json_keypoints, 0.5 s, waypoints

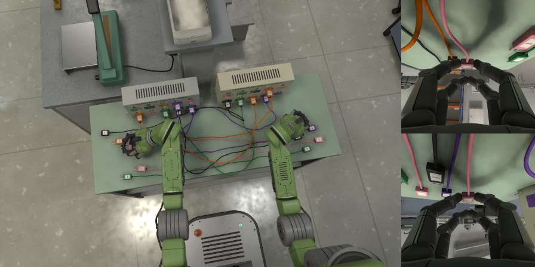R 555 -369 901, 34 -64 -69, 88 47 0, 18, tips 18 -17 146, 18 18 146, -18 7 146, -18 -4 147. L 560 335 899, 5 73 -68, -100 7 0, 18, tips 18 15 146, 18 -19 146, -18 -5 145, -18 5 146. Base. Camera 280 91 2014, 25 -4 -97, -17 -99 0
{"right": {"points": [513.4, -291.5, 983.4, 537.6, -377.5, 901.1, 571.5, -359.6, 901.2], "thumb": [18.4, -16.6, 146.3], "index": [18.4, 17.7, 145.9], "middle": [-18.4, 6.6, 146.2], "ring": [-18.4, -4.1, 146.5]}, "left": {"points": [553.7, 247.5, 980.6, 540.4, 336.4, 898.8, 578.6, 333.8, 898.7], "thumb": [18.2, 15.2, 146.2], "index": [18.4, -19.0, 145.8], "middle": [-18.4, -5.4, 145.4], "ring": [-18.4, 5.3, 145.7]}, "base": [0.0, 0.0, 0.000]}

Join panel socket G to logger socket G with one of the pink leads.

{"right": {"points": [511.3, -238.6, 1046.6, 562.9, -310.4, 964.6, 580.0, -294.2, 964.6], "thumb": [18.4, -6.4, 142.5], "index": [18.4, 2.7, 140.4], "middle": [-18.4, -8.7, 138.7], "ring": [-18.4, 12.8, 137.8]}, "left": {"points": [540.9, 229.8, 1014.7, 565.8, 314.5, 932.6, 586.9, 305.1, 932.6], "thumb": [18.2, 4.7, 142.6], "index": [18.4, -3.4, 140.5], "middle": [-18.4, 8.8, 138.3], "ring": [-18.4, -9.6, 138.4]}, "base": [0.2, 0.0, 0.000]}
